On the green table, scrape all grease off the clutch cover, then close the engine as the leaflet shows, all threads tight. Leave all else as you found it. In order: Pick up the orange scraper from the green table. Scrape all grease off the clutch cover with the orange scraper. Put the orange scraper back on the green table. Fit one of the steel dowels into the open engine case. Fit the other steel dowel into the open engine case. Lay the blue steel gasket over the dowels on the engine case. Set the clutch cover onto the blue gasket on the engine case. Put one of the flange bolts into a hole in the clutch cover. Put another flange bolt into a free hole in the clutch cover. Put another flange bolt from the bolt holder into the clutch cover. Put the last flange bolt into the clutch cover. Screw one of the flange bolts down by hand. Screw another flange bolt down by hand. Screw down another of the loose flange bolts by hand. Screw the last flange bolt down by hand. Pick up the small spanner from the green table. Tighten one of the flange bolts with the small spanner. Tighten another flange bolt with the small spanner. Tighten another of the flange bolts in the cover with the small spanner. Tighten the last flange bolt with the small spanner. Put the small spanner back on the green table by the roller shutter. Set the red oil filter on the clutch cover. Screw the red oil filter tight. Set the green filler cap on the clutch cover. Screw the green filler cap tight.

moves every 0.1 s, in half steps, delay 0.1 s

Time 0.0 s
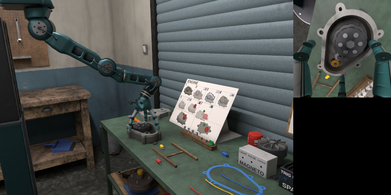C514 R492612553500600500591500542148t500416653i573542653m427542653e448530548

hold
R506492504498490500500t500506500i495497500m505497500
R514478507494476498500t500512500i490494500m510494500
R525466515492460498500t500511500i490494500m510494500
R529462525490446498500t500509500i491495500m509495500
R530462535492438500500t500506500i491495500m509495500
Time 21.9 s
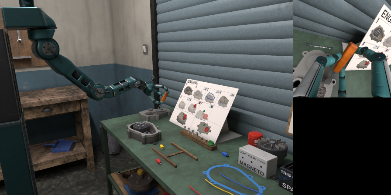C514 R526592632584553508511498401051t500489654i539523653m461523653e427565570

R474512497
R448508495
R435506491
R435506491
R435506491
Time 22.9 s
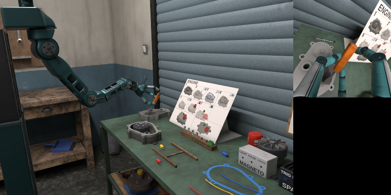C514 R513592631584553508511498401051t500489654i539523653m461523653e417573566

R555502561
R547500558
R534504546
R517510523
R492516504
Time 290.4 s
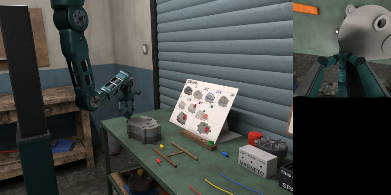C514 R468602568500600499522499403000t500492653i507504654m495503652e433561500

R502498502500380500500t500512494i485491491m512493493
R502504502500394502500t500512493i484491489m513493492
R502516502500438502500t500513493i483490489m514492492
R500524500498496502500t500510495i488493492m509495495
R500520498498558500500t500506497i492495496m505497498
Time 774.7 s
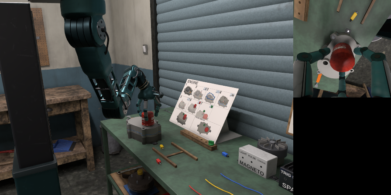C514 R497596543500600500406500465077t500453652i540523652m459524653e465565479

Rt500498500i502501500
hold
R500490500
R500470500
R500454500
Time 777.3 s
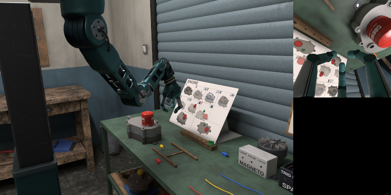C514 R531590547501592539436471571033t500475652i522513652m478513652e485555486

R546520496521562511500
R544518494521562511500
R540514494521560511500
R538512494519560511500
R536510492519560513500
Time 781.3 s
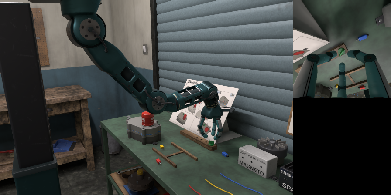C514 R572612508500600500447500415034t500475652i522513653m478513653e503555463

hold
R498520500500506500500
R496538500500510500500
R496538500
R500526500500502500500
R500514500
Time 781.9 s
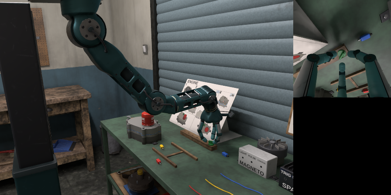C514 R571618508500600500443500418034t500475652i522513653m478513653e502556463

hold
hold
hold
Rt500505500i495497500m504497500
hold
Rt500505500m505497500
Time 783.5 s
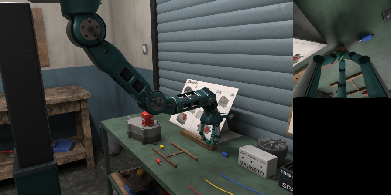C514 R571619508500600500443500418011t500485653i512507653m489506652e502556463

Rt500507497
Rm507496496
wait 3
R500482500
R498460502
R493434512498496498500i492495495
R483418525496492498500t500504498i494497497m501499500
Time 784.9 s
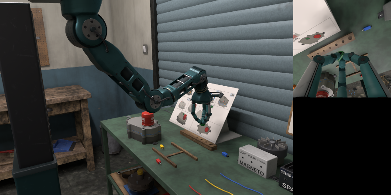C514 R561596519501600497453498412006t500486653i509505651m492505651e499555470

R419478566500482504500i496497498m503497498
R417486564500482504500i497497498m503497497
R415490564500482504500i497497498m503497497
R413494562500482504500i497497498m503497498
R413494560502482502500i497497498m503497498
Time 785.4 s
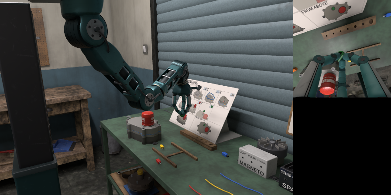C514 R539590537499600497468496405005t500486653i509505651m492504650e492556478

R411496558502482502500i497497498m503496498
R411498556502484502500i498497498m503496498
R411500556504484502500i498497498m503496498
R411502554504484500500i498497498m503496498
R414506548504486498500t500507496i498497499m502496498
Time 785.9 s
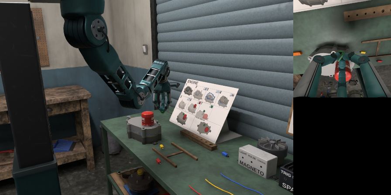C514 R515590553498600498484498401005t500486652i509505651m492504650e482556485

R424510540504488498500i498497499m502496498
R449520525502492498500i498497499m502496498
R477526513i498497499m502495498
R494518504i498497499m502495498
R500506500i499497499m502495498
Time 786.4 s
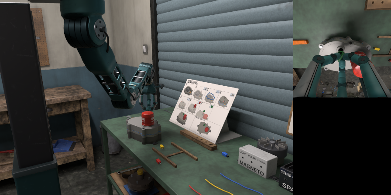C514 R499594563500600500493500400005t500486652i509505651m492504650e474557487

Ri499497499m502495498
Ri499497499m502495498
Ri499497499m502495498
Ri499497499m502495498
Ri499497499m502495498
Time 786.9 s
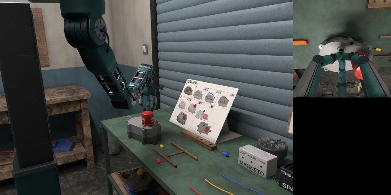C514 R499594563500600500493500400005t500486652i509505651m492504650e474558487

Ri499497499m502495498
R500502500i499497499m502495498
R500508498504500500500i500497499m502495498
R498514496506500502500i500497499m502495498
R498516496506500502500i499497499m502495498
R500516496506500502500i499497499m502495498
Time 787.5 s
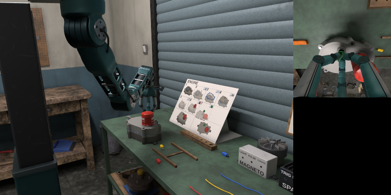C514 R498597562499600503493503400005t500486652i509505651m492504650e473559485

R500512498504500502500t500508496i499497499m502495498
Ri499497500m502495498
R500500500i499497500m502495498
Ri499497499m502494498
Ri500497499m502494498
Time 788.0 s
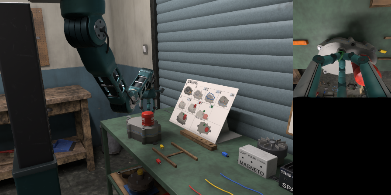C514 R498598562498600505493505400005t500486652i509505651m492504650e473560483

R500502500i500497499m502494498
R500506500i500497499m502495498
R500508500i499497499m502495498
R500508500i499497500m502495498
R500506500i499497500m502495498
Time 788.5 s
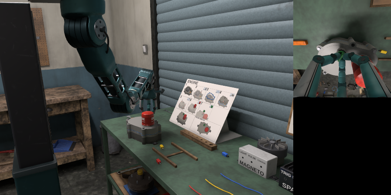C514 R498600562498600505493505400005t500486652i509505651m492504650e473561483

R500506500i499497500m502494498
Ri500497500m502494498
Ri500497500m502494498
R500500500i500497500m502494498
Ri500497499m502494497
Ri500497499m502494497
Ri500497499m502494497
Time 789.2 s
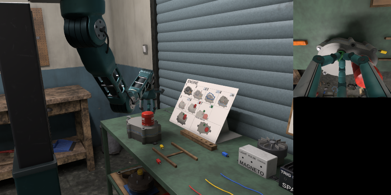C514 R498600562499600505493505400005t500486652i509505651m492504651e473561483

Ri500497500m502494498
Ri499497500m502494498
R498500500500514500500i499497500m502494498
R498502500500532500500i500497500m502494498
R500502500500528500500i500497499m502494497
Ri500497499m502494497
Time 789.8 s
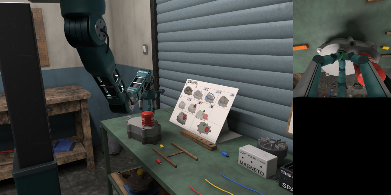C514 R498600562499600505478505403005t500486652i509505651m492505651e471561483

Ri500497499m502494497
Ri500497500m502494498
Ri500497500m502494498
Rt500504498i500499500m501497499
Rt500501500m500500499
Rt500499500i501501500m499501500
Rt500498500i502501500m498501500
Rt500497500i503502500m498501500
Rt500497500i503502500m497502500
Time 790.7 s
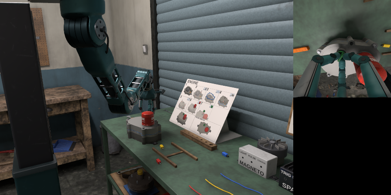C514 R498600562499600505477505403008t500485652i510506651m491505650e471561483

Rt500490500i510506501m490506501
R500500500t500492500m490506502
Ri507504501
hold
Ri502501501
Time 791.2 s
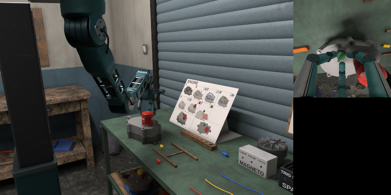C514 R498600562499600505477505403030t500475652i520511652m480511652e471561483

hold
R500496500
R500488500
R500484500500484500500
R500488500500458500500
R495490512498438500500
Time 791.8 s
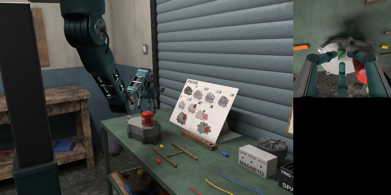C514 R498598562499600505485505401031t500475652i521512653m480512652e472561483

R486490535494432496500
R478494541492446496500
R477506527496474498500
R485514511
R494516496500500500500
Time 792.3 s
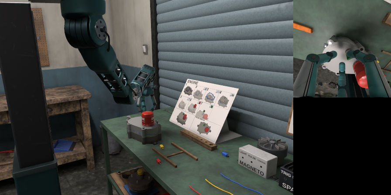C514 R494597569500600500528500404032t500475652i521512653m480512652e475554492

R504512490
R511506487
R513502489
R509502488
R505502484
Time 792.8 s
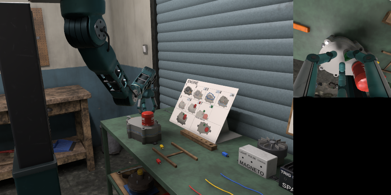C514 R495599567500600500528500404031t500475652i520512652m480512652e475555490

R501500478
R497500476
R491500478i502501500
R485502485
R482502491
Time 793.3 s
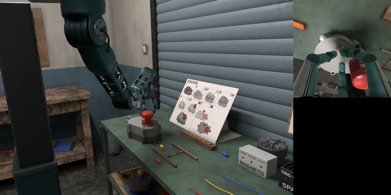C514 R495599562500600500528500404033t500475652i523514653m480512652e474558486

R480500497
R478502501i496498499
R480502507i494496498
R481502513i491495498
R483498515i489493497
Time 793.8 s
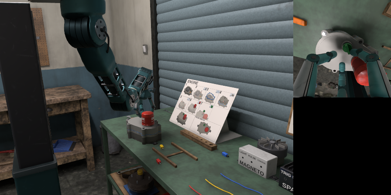C514 R491599561501600500527500404038t500475652i530517654m480512652e472559486

R487490511i485491496
R497484514i484490495
R513482519i487492495
R523488525i491495496
R529500527
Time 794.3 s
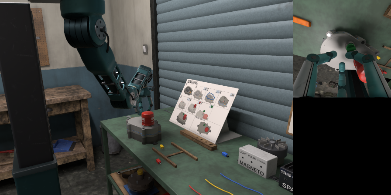C514 R491597565500600500528500404027t500475652i515509650m480512652e473557488

R523512519i505503502
R510518508i507504503
R504516496i507504503
R505508488
R507502484
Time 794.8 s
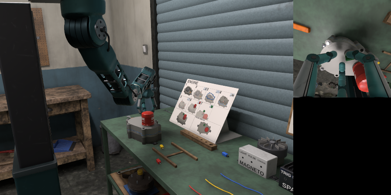C514 R495600567500600500528500404030t500475652i519511652m480512652e475554491

R507500484
R503500484i501501500
R497502480
R491500480i502501500
R485500483i501501501
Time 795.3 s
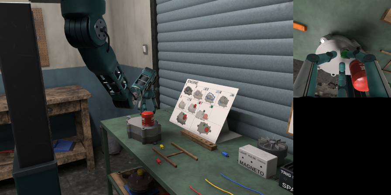C514 R496600564500600500528500404031t500475652i521512652m480512652e475557487

R483500489
R482500495
R482502499
R480502503i495497498
R480502509i493496498
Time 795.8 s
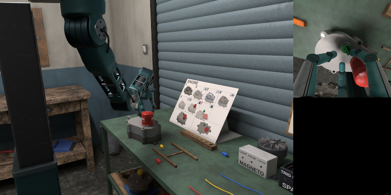C514 R492600561500600500528500404036t500475652i527516654m480512652e473559485

R481504513i491495497
R485498515i487493496
R487490511i484491495
R499484512i484491494
R513480519i487492495
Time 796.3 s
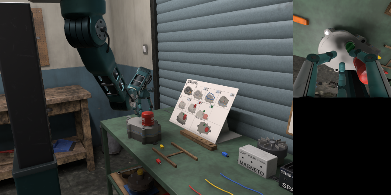C514 R489599563500600500527500404033t500475652i523513653m480512652e472559486

R523488525
R527502525i500500501
R523508519i506503503
Ri507504503
Ri506503502
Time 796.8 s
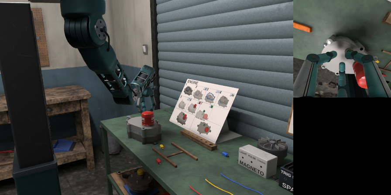C514 R495598568500600500528500404028t500475652i517510651m480512652e475554491

hold
hold
R502510498
R502518496
R506514490
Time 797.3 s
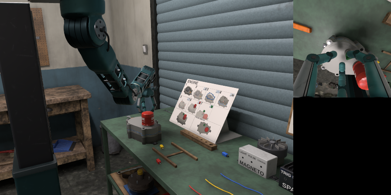C514 R495599568500600500528500404031t500475652i521512652m480512652e475554491

R507504488
R507500484
R503500482
R499500482
R495500482
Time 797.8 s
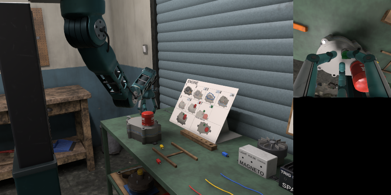C514 R496600565500600500528500404031t500475652i520512652m480512652e475556488

R489500483
R485500485
R482500491
R482500497
R482502501
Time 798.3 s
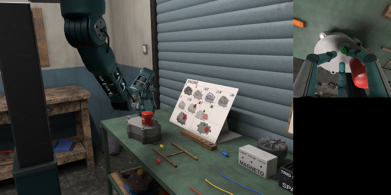C514 R493600562500600500528500404034t500475652i524514654m480512652e474559486

R482502505i496498498
R483502511i495497498
R485500513i494496498
R488490509i493496498
R494482504i492495498
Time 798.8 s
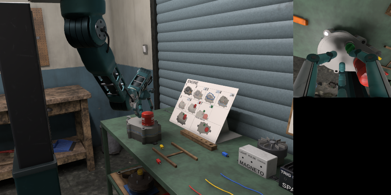C514 R489600563500600500528500404034t500475652i524514653m480512652e472559486

R509480514
R521484523i494497498
R527496527
R527508525i501501500
R517516513i504502501
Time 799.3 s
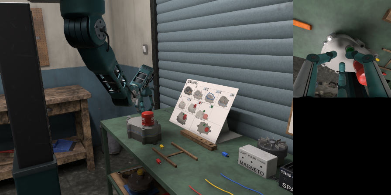C514 R493597567500600500528500404028t500475652i516509651m480512652e474555490

R506518500
R504512490i503502501
R507504486i502501501
R507500486
R505500484
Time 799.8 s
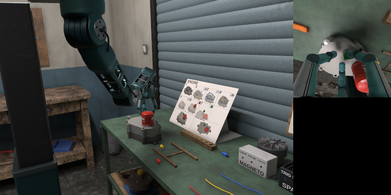C514 R496600566500600500528500404031t500475652i521512652m480512652e475555490

R499502482
R495502482
R489500483
R487500485
R483502489
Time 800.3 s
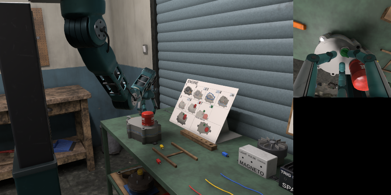C514 R495600562500600500528500404033t500475652i523513653m480512652e475558487

R482500495
R482500499
R482500503i496498499
R482500507i495497498
R485500511
